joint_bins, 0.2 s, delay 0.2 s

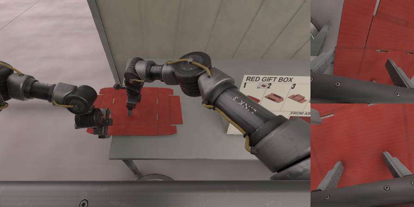R joints 81 -18 -115 48 -53 12 73, 541 142 817, 0 26 -97, 100 -1 0, 90. L joints 81 36 -116 126 -66 -44 85, 428 239 823, 34 0 -94, 94 -1 34, 110. Torso joints 762. Base. Head 0 55. Camera 121 -1 1447, 58 0 -82, 0 -100 0

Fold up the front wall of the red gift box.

128 128 128 127 128 128 128 208 131 128 129 130 125 131 131 255 128 128 128 128 128 128
